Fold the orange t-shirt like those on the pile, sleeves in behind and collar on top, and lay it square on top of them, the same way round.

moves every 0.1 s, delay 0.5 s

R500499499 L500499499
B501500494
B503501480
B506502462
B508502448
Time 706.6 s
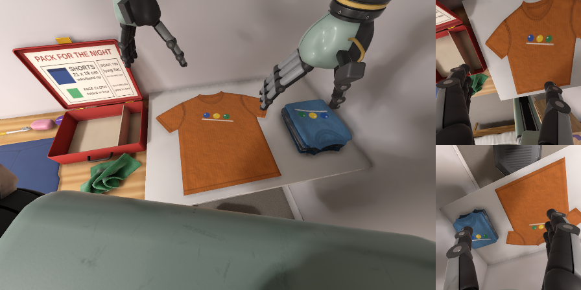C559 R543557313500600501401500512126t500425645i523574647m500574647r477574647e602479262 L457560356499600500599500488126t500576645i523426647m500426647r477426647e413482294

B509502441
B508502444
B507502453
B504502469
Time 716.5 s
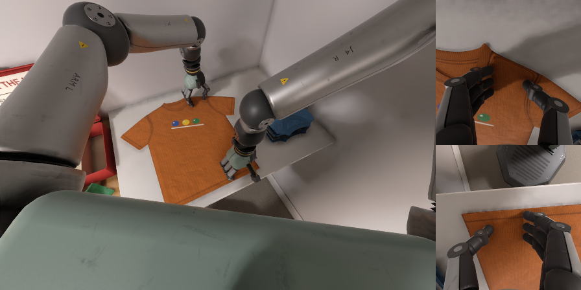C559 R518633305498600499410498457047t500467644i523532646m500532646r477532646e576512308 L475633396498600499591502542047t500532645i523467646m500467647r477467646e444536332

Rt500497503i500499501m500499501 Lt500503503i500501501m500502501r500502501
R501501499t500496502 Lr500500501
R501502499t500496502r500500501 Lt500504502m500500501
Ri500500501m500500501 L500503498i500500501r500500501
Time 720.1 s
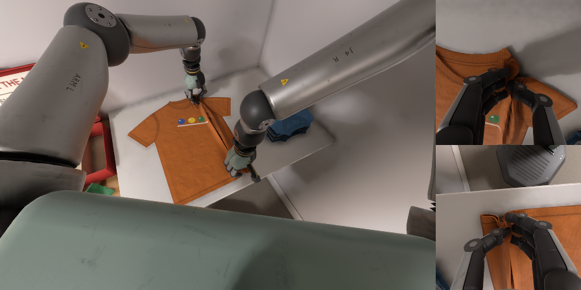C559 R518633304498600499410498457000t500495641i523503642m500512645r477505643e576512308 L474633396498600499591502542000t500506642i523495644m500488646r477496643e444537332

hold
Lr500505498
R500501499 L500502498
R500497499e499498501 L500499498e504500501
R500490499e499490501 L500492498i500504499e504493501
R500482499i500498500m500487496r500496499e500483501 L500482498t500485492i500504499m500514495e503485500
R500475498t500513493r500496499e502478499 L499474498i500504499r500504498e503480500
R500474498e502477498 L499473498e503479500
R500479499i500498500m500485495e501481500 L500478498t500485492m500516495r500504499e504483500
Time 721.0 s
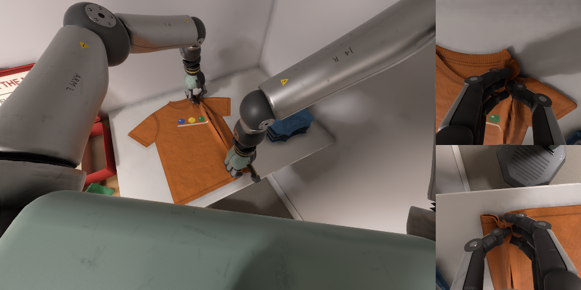C559 R518633304498600499410498457000t500496641i523502642m500513646r477505643e576512308 L474633396498600499591502542000t500505642i523496643m500488646r477497644e444537332

R500481499r500496498e501482501 L500480499i500503499m500516494e505484500
R501482499t500512493i500498499e501483501 L500482499i500503499r500503499e505484501
R501481499m500484494e501482501 L500481499i500503499m500518494r500503499e505484500
R500480499r500496499e501482501 L500479498t500485491i500503499m500518493e505484500
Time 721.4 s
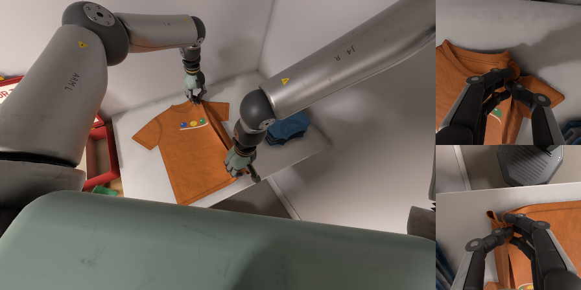C559 R518632304498600499410498457000t500498640i523501642m500514647r477503643e576511307 L474632396498600499591502542000t500503642i523498643m500487647r477499643e444536332

R500480499e500482501 L500480498e504484500
R500485499e499485503 L500485499r500503498e505486501
Rt500513493e498493503 L500493499
R500499499 Li500502499
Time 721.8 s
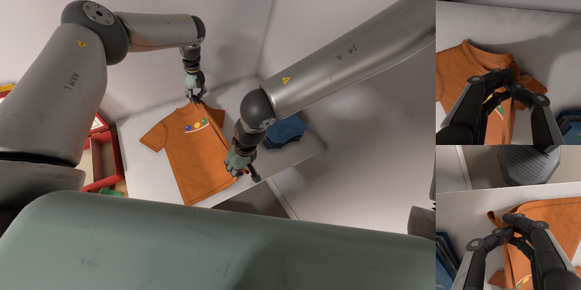C559 R518632304498600499410498457000t500498640i523499642m500514647r477502643e576512307 L474633396498600499591502542000t500502642i523500643m500486648r477501643e444537332

L499500498
Ri500499500m500483494r500496498
hold
hold
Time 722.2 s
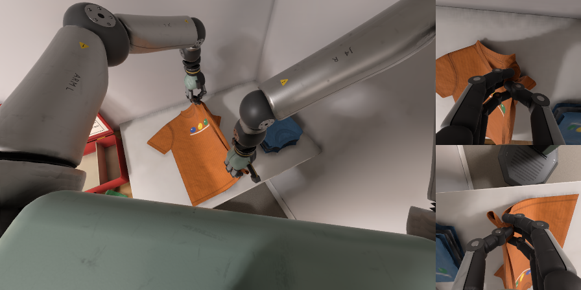C559 R518634304498600499410498457000t500498641i523499642m500514647r477502643e575513308 L475634396498600499591502542000t500502642i523501642m500486648r477501642e444537332

Rt500513492i500499500
hold
hold
hold
